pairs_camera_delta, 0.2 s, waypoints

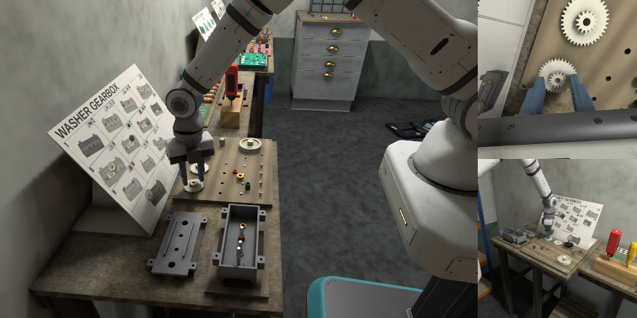R -121 51 776, -1 82 57, 91 -22 34, 33. Base. Camera 517, 1 -82 -57

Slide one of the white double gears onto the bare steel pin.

position x=-1 y=+9 z=+6 rotation rx=-0.2 ry=+0.3 rz=+0.1 | base forward=+1 left=+0 turn_left=+0.0
